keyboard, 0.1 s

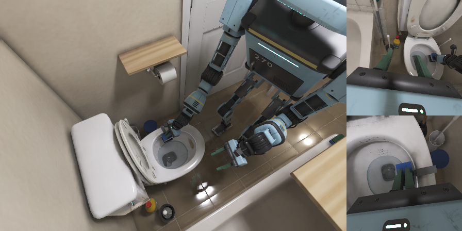R -61 1091 469, -52 84 -16, -46 -12 88, 7. L 193 804 213, -75 64 -19, -25 0 97, 60. Base. Camera 1505, -1 87 50, 100 1 0

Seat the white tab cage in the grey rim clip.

R> a1 f4 s1 i1 x7
